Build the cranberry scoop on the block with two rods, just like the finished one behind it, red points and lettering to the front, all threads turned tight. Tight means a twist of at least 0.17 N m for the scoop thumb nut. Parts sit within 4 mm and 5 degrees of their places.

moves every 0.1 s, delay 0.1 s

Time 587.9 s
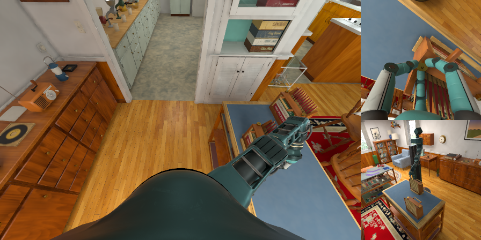C554 R624667306506600500497500600017t500485651i517510652m486508652e566597288

Rt500507497i488493495m510494495
Rt500499500i500500501m500500501
Rt500499500i501500500m499500500
Rt500499499i501501499m499501499
Rt500499499i502501499m499501499
Rt500497499i503502499m497502499
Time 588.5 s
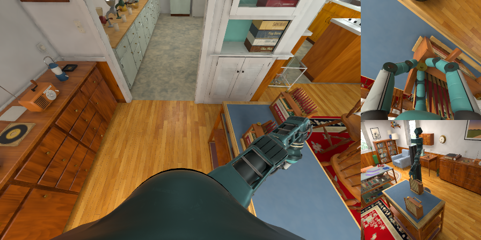C554 R624667306506600500498500600022t500482652i518511652m484509652e566597288

R500500501i504502501
Rt500498500i504502501m498501500
R500499500499491500500
R500500500499480500500
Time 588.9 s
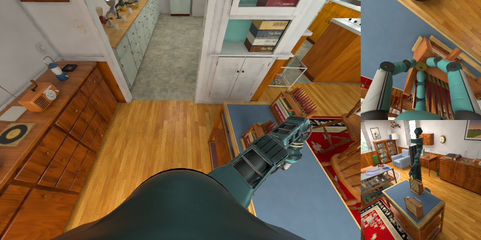C554 R624667307506600500496500600028t500479651i521512652m481511652e565599288

R500500500498473500500i499500500m499500500
R500500499498468499500
R500500499498471499500t500502501i496498500m503498501
R499500499499484500500i495497500
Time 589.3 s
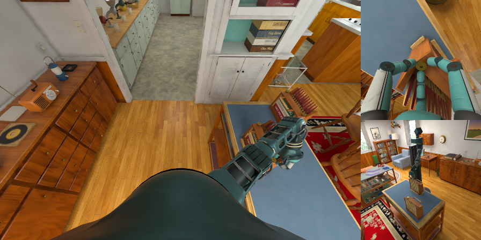C554 R624667306506600500456502590028t500479651i521512652m481511652e558613284

Rt500503501m504498500
Rt500504501i495497500m505497500
Rt500505500i499500499m501499499
Rt500506497i491495496m509495496
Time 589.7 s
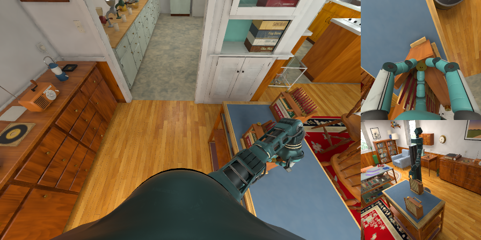C554 R624667306506600500449503586022t500482653i518510653m484509653e558614284

Rt500514492i480488488m520489488
Rt500521486i471483480m529483479
R500500500500503500500t500522487i471483480
R501500500500510500500t500521488i472484481
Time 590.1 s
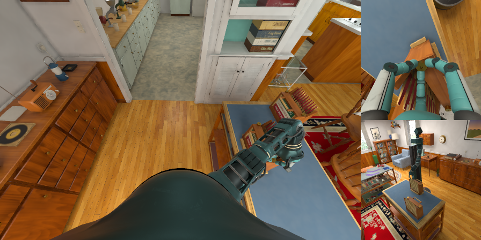C554 R624667306506600500450503587018t500484651i516509652m485509652e558614284

R501500500501518499500
R501500500502526499500
R500500499502529500500
R500500499501525501500
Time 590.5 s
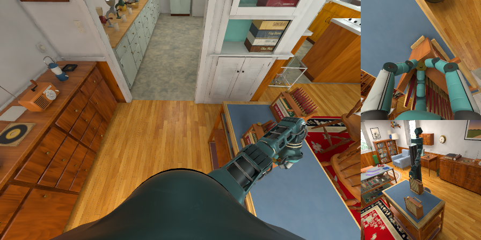C554 R624667306507600500482501598017t500484652i516509652m486508652e563605287

R500500499501518501500
R499499500501510500500m525486482
hold
hold
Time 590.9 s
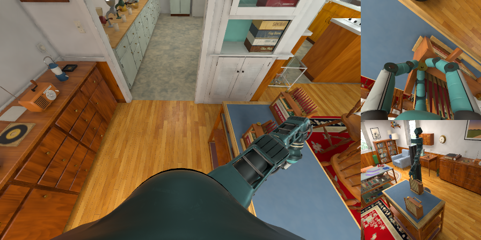C554 R624667306506600500498500600017t500485651i517510652m487507651e567596288

Rt500517490i475485484m522488485
Rt500507497i489493495m510495495
Rt500499500i500500501m499500500
Rt500499500i501500500
Rt500499500i501501500m499501500
Rt500499499i502501499m499501499
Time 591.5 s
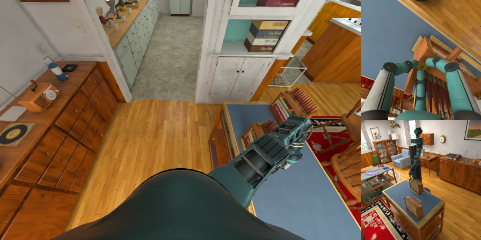C554 R624667306506600500498500600022t500483652i519511653m485509652e567596288

Rt500498499i502501499m498501499
Rt500498499
R499500500500499500500t500498500
R500500500499490500500t500499500i499500500
R500500500499480500500t500499501m498501501
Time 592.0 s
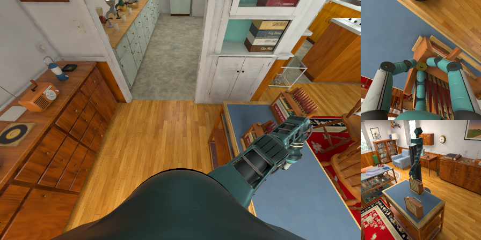C554 R624667306506600500496500600026t500480651i521512652m483510651e565599288

R500500500498473500500t500498501m498501501
R500500500498468499500t500498501m497501501
R500499499498472499500t500502501i497498501m502499501
R499500499499484500500t500504501m503498501
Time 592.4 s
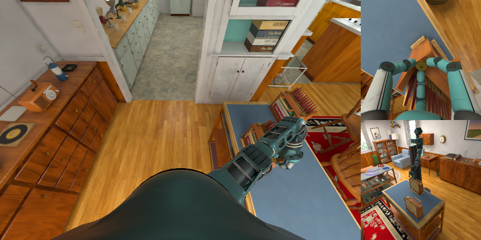C554 R624667306506600500456502590028t500478652i520511652m481511652e558613284

Ri496498500m504498500
Rt500505500m505497500
Rt500503499i497498499m503498499
Rt500510495i487492493m512493493
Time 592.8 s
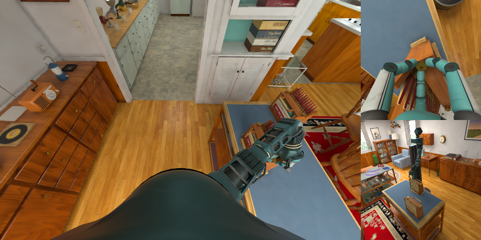C554 R624667306506600500448503586021t500482653i518510653m484509653e558614284

Rt500516492i479488488m520489488
R500500500t500516491i478487486m521488486
R500500500500503500500i479488488m521488487
R500500500500510500500
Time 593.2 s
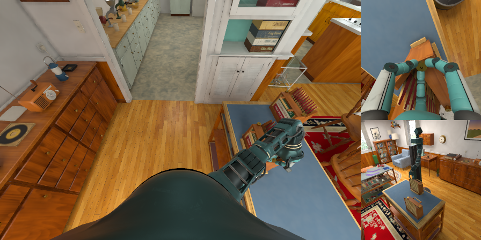C554 R624667306506600500449503586018t500484652i516509652m485509652e558614284

R500500501501519500500t500516492i478487487m522487486
R501500501502526500500t500518490i475486484m525486483
R501500500502529500500t500521488i473485482m527485481
R501500500501525500500t500522487i472484481m528484480
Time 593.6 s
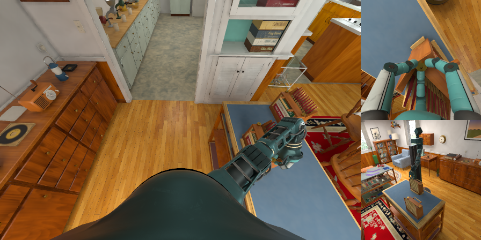C554 R624667307506600500476501597018t500483652i516509652m486508652e563604287

R500499499501518500500m527485481
R499499499501510500500
hold
hold
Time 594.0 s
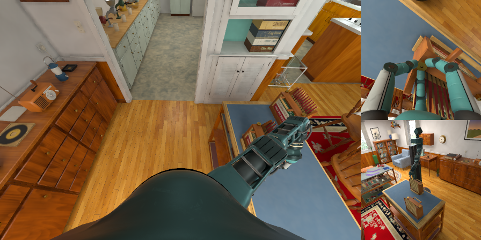C554 R624667306506600500498500600017t500485651i517510652m487507651e566596288

Rt500518490i475485484m522488485
Rt500508497i489493495m510495495
Rt500499500i500500501m500500501
Rt500499500i501500500m499501500
Rt500499499i501501499m499501499
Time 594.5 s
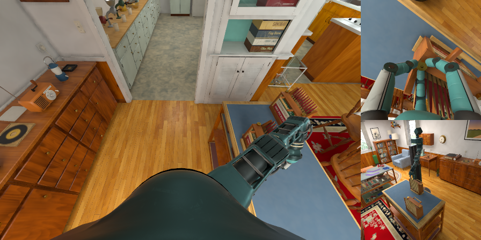C554 R624667306506600500498500600020t500483652i518511653m486508653e566596288

Rt500498499i501501499m499501499
Rt500496499i504502499m497502499
Rt500494500i503502500m495503500
Rt500495501i501501500
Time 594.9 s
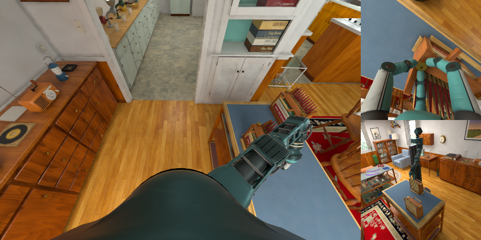C554 R624667306506600500499500600026t500480651i521512652m483510651e566596288

Rm497502501
hold
R501500500500497500500
R501500501500494500500
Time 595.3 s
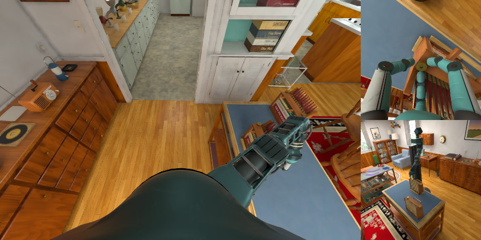C554 R624667306506600500498500600032t500476652i521512652m479512652e566597288

R500499501500492500500
R500498500499491500500
R500497499499491500500
R499496500499491500500
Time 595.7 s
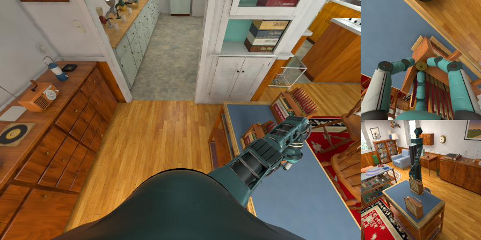C554 R624667307506600500486501599032t500476652i521512652m479512652e564603287

R499495500499490499500
R500495500500489500500
R500495499500488500500
R500493499499487500500
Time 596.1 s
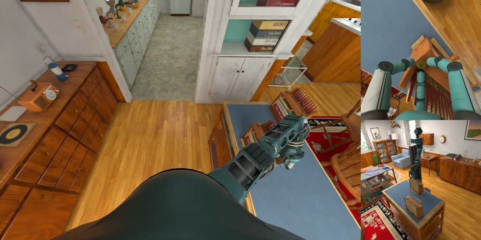C554 R624665307506600500471501596032t500476652i521512652m479512652e561609286

R499493500499486501500
R500492500499484501500t500497500i502501500m498501500
R500490498499483500500t500492500i507504500m493504500
R501488496500482500500t500487500i512507500m488507500
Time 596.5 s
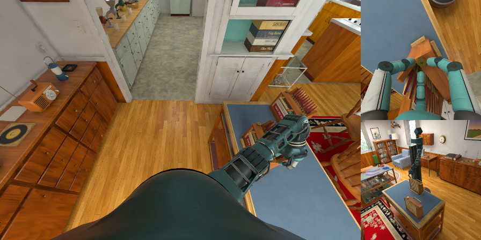C554 R624661306505600500450502586035t500474652i522513652m478513652e558613284

R502482482502489496500t500485500i514508500m486508500
R504476465504499491500
R509475456506506487500
R516476455508509486500m498501500
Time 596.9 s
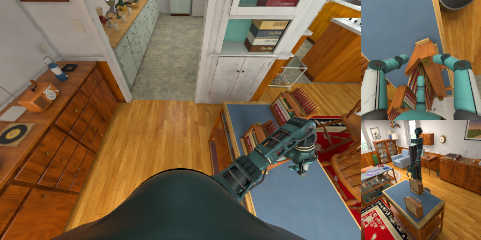C554 R626653296514599505441504581066t500458652i536521652m464521653e555623275

R519481462507508487500
R517486472505507490500
R512491483503505493500
R508494490502503495500
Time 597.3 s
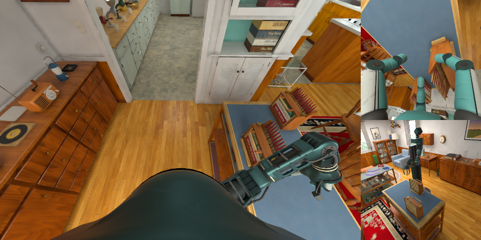C554 R634645282531594511451506587068t500458652i537521652m463521653e555626268

R504497495
R501499498
hold
hold
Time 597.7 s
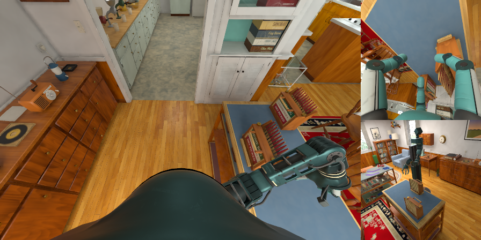C554 R635644280535593512453506588068t500458652i537521652m463521653e555626267

hold
hold
hold
hold
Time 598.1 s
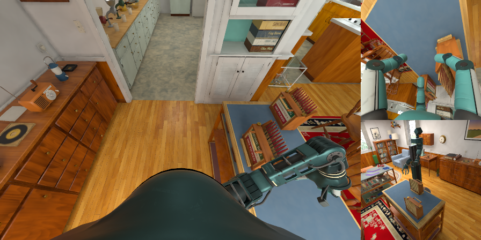C554 R635644280534593512453506588068t500458652i537521652m463521653e555626267

hold
hold
hold
hold
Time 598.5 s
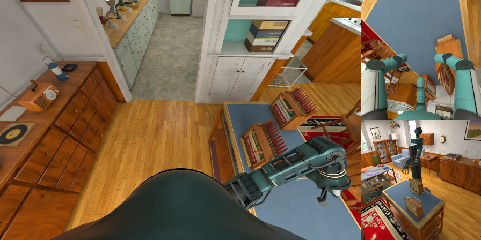C554 R635644280534593512453506588068t500458652i537521652m463521653e555626267

done
